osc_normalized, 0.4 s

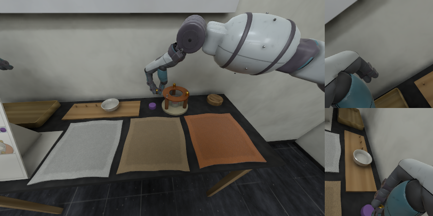R 690 -20 140, 1 1 -100, 56 83 1, 3, tips 21 46 153, 30 67 155, 5 72 155. L 659 557 259, 0 0 -100, -100 0 0, 119, tips 21 13 152, 30 -130 154, 6 -130 154. Base. Head -5 42. Camera 261 -7 414, 74 -6 -67, -9 -100 0

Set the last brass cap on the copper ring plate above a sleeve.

[0.011, -0.242, -0.042, 0.000, 0.000, 0.000, 1.00, 0.000, 0.000, 0.000, 0.000, 0.000, 0.000, 0.002, -0.006, -0.002, 0.000, 0.000, 0.000, 0.000, 0.000, 0.000, -1.00, 0.000, 0.000, 0.000, 0.000, 0.000, 0.000, 0.000, 0.000, 0.000, 0.000, 0.000, 0.000, 0.000, 0.000]
